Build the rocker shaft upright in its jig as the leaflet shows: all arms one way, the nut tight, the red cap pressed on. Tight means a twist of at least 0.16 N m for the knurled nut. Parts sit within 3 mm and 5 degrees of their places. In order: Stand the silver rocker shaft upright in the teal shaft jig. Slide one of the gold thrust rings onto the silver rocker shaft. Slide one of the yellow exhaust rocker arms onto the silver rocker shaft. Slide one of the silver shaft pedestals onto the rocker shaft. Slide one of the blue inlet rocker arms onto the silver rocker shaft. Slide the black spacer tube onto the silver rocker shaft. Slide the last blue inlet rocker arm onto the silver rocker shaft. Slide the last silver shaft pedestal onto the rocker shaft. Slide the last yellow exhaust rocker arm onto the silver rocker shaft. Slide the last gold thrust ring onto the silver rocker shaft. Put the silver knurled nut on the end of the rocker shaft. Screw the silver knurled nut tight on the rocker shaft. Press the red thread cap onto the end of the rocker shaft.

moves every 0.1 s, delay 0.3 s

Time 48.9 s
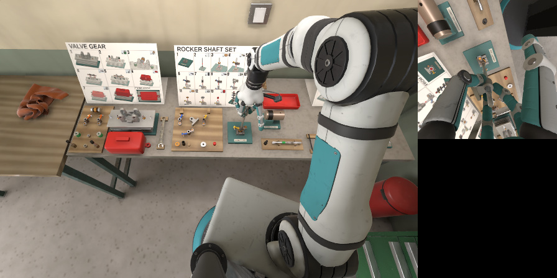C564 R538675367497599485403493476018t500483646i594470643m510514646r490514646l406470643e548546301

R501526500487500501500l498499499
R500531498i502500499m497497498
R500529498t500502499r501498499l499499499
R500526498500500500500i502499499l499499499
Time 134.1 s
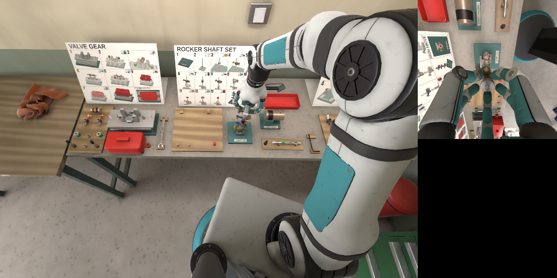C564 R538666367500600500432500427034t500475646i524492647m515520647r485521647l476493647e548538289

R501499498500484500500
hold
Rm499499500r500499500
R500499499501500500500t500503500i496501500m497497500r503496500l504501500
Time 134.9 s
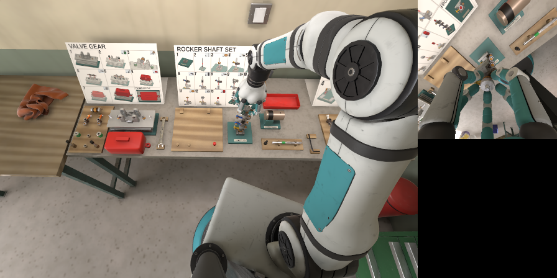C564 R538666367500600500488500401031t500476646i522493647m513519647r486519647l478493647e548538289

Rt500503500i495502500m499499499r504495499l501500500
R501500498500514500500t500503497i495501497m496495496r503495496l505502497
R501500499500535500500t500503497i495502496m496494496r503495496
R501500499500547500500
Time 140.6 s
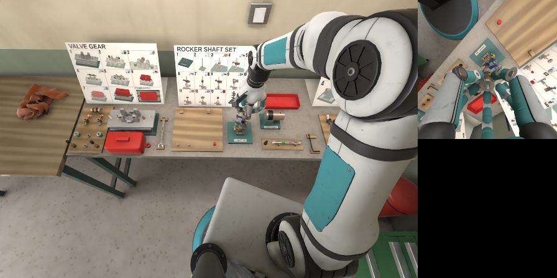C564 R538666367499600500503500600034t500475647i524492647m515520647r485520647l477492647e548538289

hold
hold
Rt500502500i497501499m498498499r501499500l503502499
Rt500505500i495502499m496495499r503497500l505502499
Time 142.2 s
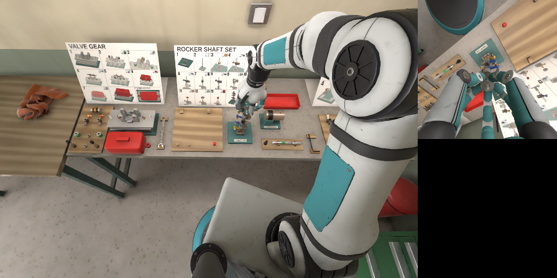C564 R538666367500600500517500598023t500481647i517493647m512515647r489516646l482494647e548538289

R501499499500551500500
R500500499500551500500
R500499498500550500500
R501499498500550500500
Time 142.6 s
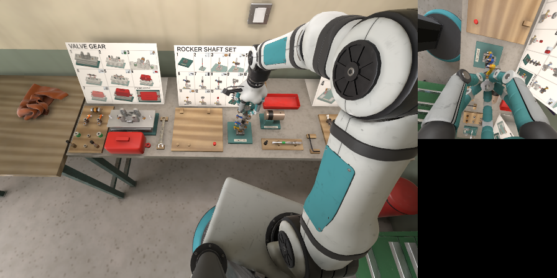C564 R538666367499600500575501566023t500481647i517494647m511516647r489516647l482494647e548538289

R501500499500551500500
R501500499500551500500
R500499498500544500500
R500499498500525500500
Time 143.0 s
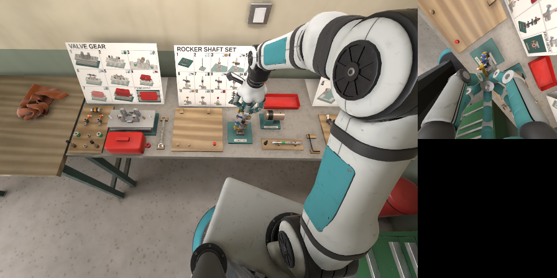C564 R538666367499600500599501484023t500481647i517494647m511516647r489516647l482494647e548538289

hold
hold
Ri497504497r500494497
hold
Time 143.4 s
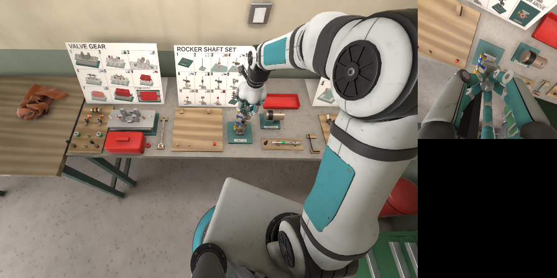C564 R538666367499600500584500445023t500481647i517494647m511516647r489516647l482495647e548538289

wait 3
R501500498t500506497i494504497m495493496r502493497l507501497
R501500498500502500500t500511495i487506493m491487492r506487493l514503493
R501499498500508500500t500516491i480508488m486481486r511480487l522506487
R500499498500515500500t500518490i478508486m485480485r512479486l523506485
R500499499500519500500
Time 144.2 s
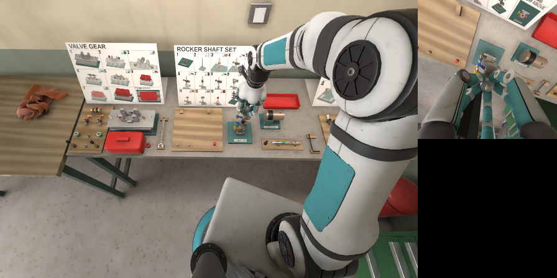C564 R538666367499600500584500446022t500481647i517495646m511515647r489516646l482495647e548538289

R500499499500520500500
R501499499500520500500i480511487m484482486r509479486l523504486
R501499498500519500500r508478486
R500499498500519500500
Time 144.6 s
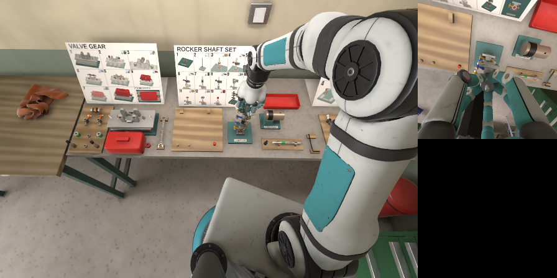C564 R538666367500600500566500425020t500482646i516493645m512513646r491516645l483496646e548538289

R500499498500518500500i481513486m482484486r507477486l524501486
R501499499500512500500
Ri481515486m481485486r505476486l525499486
hold
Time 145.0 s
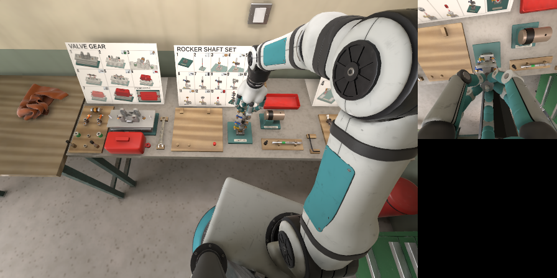C564 R538666367500600500543500410020t500482646i515492645m513512646r492517645l482497646e548538289

R500499498i482516486m481486486r504475486l525498486
R500499498500500500500t500513493i485508490m487488490r507483490l520499490
R500499498500496500500t500504498i495504497m495496497r501493497l507500497
R500499499500492500500t500499500i500499500m501500500r500501500l500501500
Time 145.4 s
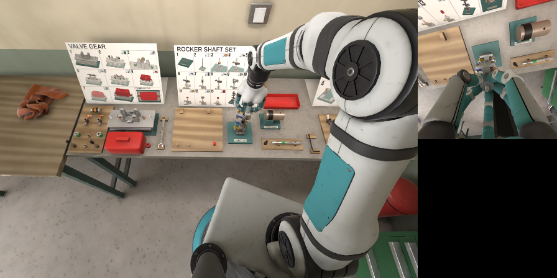C564 R538666367500600500540500408020t500482646i515492645m512512646r492516645l482497646e548538289

R501498499500491500500l499500500
R501496498500493500500i501500500m501500500r500501500
R500485498t500500499m500500499l499500499
R497473497500499500500l500500499
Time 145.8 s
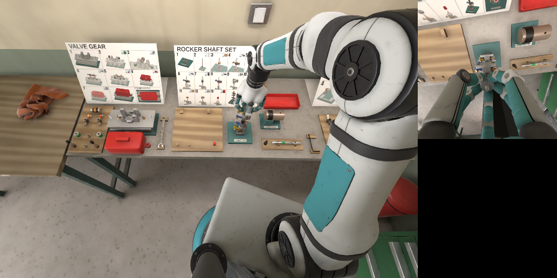C564 R538666367500600500549500413024t500480647i517491646m513514647r491518646l481496647e548538289

R481475488500497500500m500501499
R464487479500495500500t500499500i501501500m500502500r498499500l500499500
R455503475500495500500i502501501m499503501l500498501
R456518475500494500500i502502501r497499501
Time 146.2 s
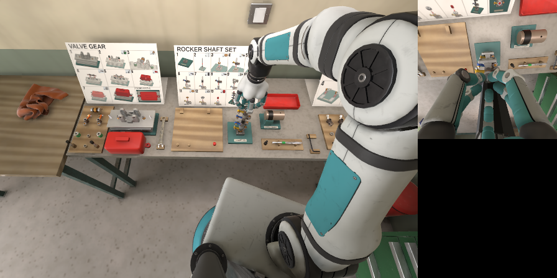C564 R536659366500600500552500415023t500480646i517491646m513514646r491518646l480496646e548536286

R464534480500494501500
R472546484500494501500i501501500l500499500
R480553487500494501500i501500500
R485555490500493501500
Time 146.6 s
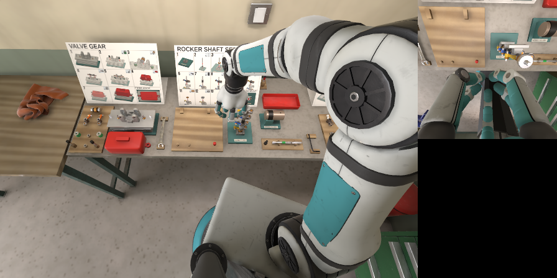C564 R515665355500600500561500420026t500479646i519493647m513517647r488517647l480494647e541535283

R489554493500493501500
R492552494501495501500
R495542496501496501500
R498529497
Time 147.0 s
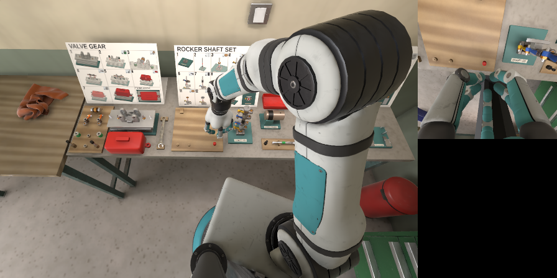C564 R508690351500600499568499427026t500479646i520493647m513517647r488517647l480493647e532545296

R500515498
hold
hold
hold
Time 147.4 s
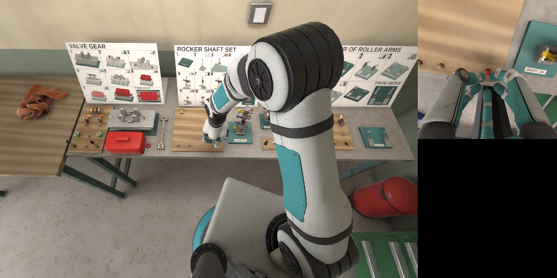C564 R506704349500600499571500430026t500479646i520493647m512517647r488517647l480493647e528552303

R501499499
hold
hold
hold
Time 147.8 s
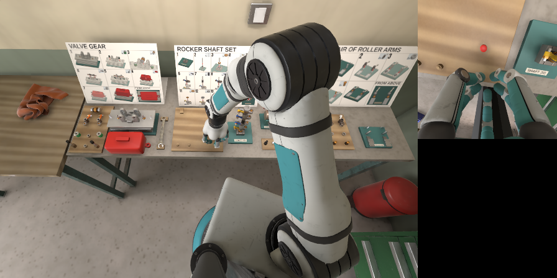C564 R506704350499600500571500430026t500479646i520493647m512517647r488517647l480493647e528553303

R500491503t500496501i503499500m502503500r498503500l496499500
R499482507t500492501i507498500m504506500r496506500l493498500
R499474511t500490501i510497500m506508500r494508500l490497500
R499470513t500489500i511497500m507510500r493509500l489496500
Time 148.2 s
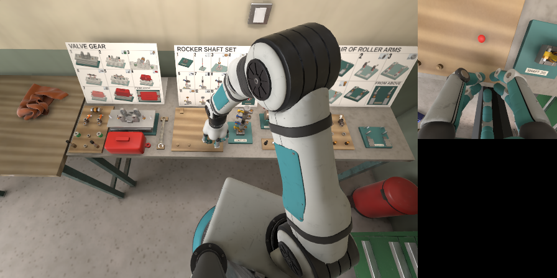C564 R506703350499600500571500429027t500479646i520493647m513517647r488517647l480493647e528552303

R499474511t500489500i512496500m507510500r492510500l488496500
R499481508t500488500i512496500m507510500r492510500l488496500
R499489504t500488500i512496500m507510500r492510500l488496500
Rt500490500i511497500m507509500r493509500l489497500
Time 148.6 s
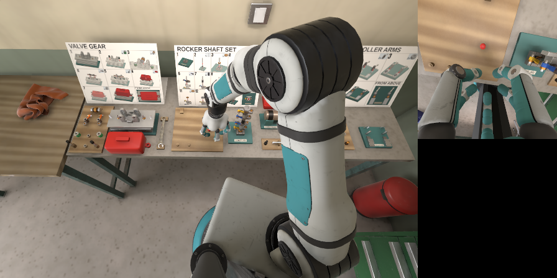C564 R505692355499600500571501429047t500468647i530490647m519525647r482525647l470490647e531548300

Rl493498500
hold
hold
hold
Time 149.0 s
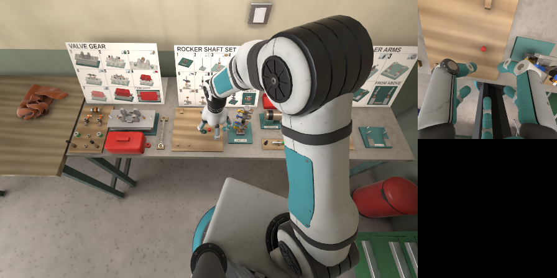C564 R505689357499600500571500429077t500453647i544486647m527537647r472537647l456486647e532547298

R497509506t500503500i498500500m499498500r502498500l502501500
R494518514t500506500i495501500m496495500r504495500l505502500
R492523518t500509500i491502500m494493500r506493500l509503500
R492524519t500511500i489503500m493491500r506491500l511503500
R493522517t500511500i488504500m493491500r507491500l511503500
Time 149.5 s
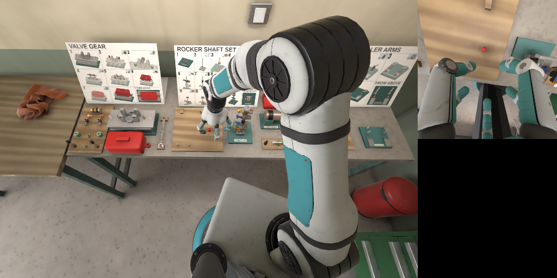C564 R504692359499600500571500429078t500454647i545486647m528538647r472538647l455486647e530551302

R494517513t500512500i488504500m493490500r507490500l511503500
R497509507501500500500t500511500i489504500m493490500r507490500l511504500
Rt500506500i489504500m493490500r507490500l512504500
Rt500506500i495502500m497495500r504495500l506502500
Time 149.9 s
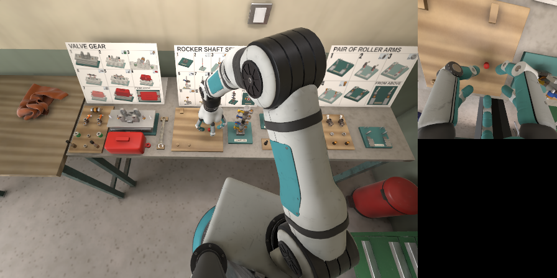C564 R500702367499600499571500429053t500467647i534489647m521529647r479528647l467489647e526560310

Rt500505499i494502499m497495499r503496499l506502499
Rt500506498i494502497m496495497r504495497l506502497
Rt500502500i498501500m498498500r501498500l502501500
Rt500502499i497501499m498498499r502497499l503501499
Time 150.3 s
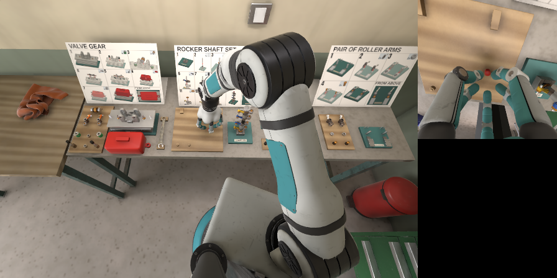C564 R500704369500600500571500430032t500476647i523493647m514519647r486519647l477493647e526561310

Rt500505498i494502497m496495497r504495497l506502497
R500501499t500499500i500500501m501501500r500501500l499500500
R500510499t500498501l498499501
R501519500
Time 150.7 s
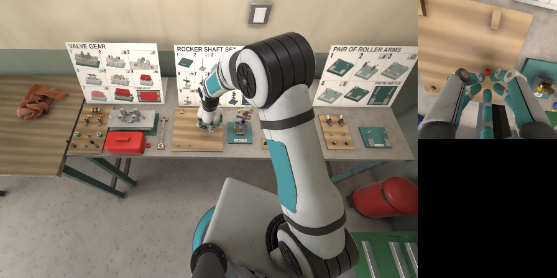C564 R500704369500600500571500430022t500481646i518494645m511515645r489515645l482494645e526561310

R501522500
R500520499t500501500i498500500m500500501r500500501l500500501
R500512498t500505501i495502500m498497501r502497501l504501501
R501503499t500505500m495494500
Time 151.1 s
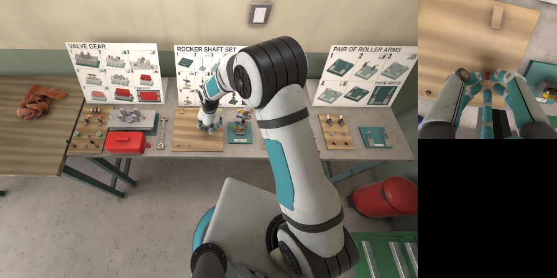C564 R500710369500600500571500430025t500479646i519494647m512517646r488517646l481494646e525564313

R501500499t500505500i495502500m497496500r503495500l505502500
Rt500505499i495501499m497495499r503495499l506502499
R500500499t500503499i496501498m498498498r502497498l504501498
Rt500506497i491503495m495493495r505493495l509503495
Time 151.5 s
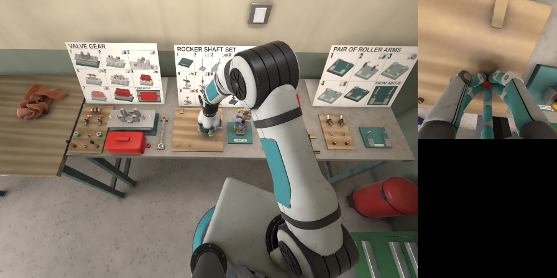C564 R500715369500600500571500430017t500484647i515495647m509513647r490514647l484495647e524568315

Rt500509495i486504492m492489492r508489492l513504492
R501496499t500510494i486505491m492488492r509488492l514505491
R501485499m492489493
R501472499r508489493
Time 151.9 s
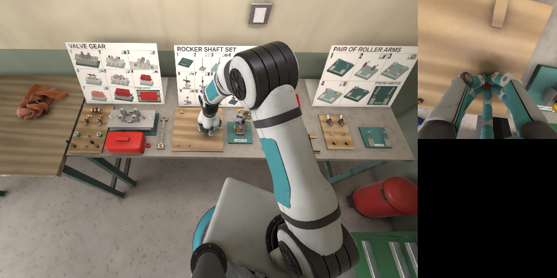C564 R500715369500600500571500430012t500487646i512496646m508511645r492512646l487496646e524569315

R503458498500502500500i487504492
R505448498500505500500r507488492
R508443498499507499500
R510443499499507499500
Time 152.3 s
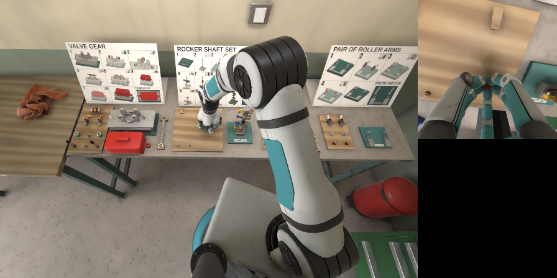C564 R500707369499600500571500429010t500488645i511497646m508510645r492511646l487496646e525564312

R513444499500508500500
R517445498500508500500
R523447497499508500500
R528451497499508500500
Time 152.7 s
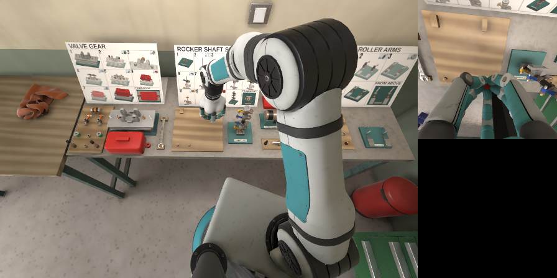C564 R504679369500600501562501421010t500488645i511496646m508510645r492511646l487496646e533547299

R538461497499509500500
R546472496500509499500
R550485496500508499500
R547497496499507500500
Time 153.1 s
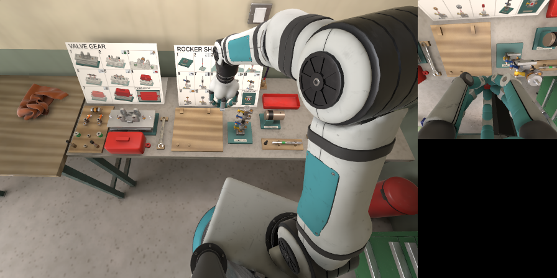C564 R517658368499600500551500414010t500488645i511496646m508510645r492511646l487496646e542538287

R534506497500505500500
R519510498500502499500
R508507498
hold
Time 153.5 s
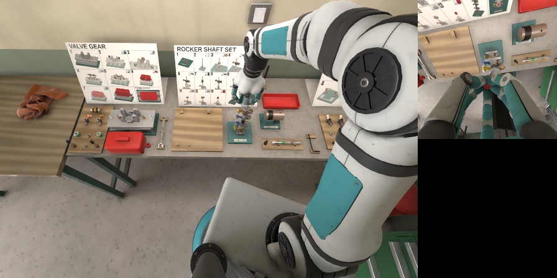C564 R536656367499600500541500409010t500488645i511496646m508510645r492511646l487496646e548535284

hold
hold
hold
R500503500t500511494i484505490m490487491r509485490l516506490
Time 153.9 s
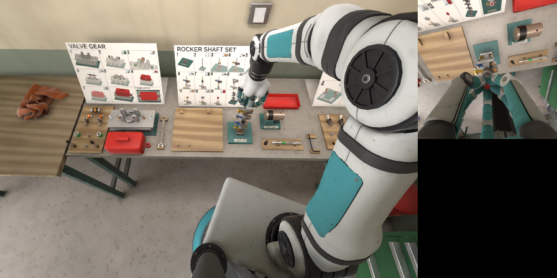C564 R538658367500600500541500409010t500488645i511496646m508510645r492511646l487496646e549536285

R500506500t500512493m490487490r509485489l517506489
R500506499500501500500i483505489
R500505498
Rm490487490
hold
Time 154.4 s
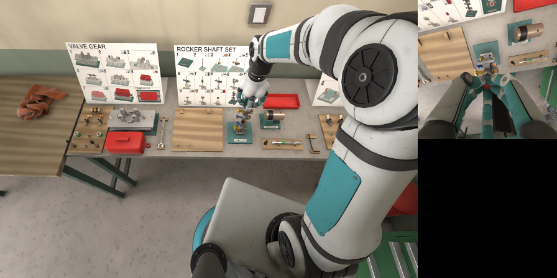C564 R538659367500600500541500409010t500488645i511496645m507510645r492511646l487496646e549536286

hold
R501502499
R501505499
R501506499
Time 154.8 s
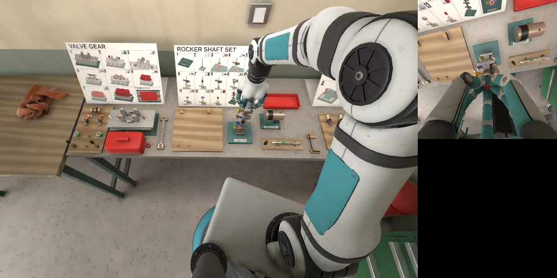C564 R538661367500600500541500409009t500488645i511496645m507510645r492511645l487496646e549537287

R500504498
R500504498
hold
R501503498
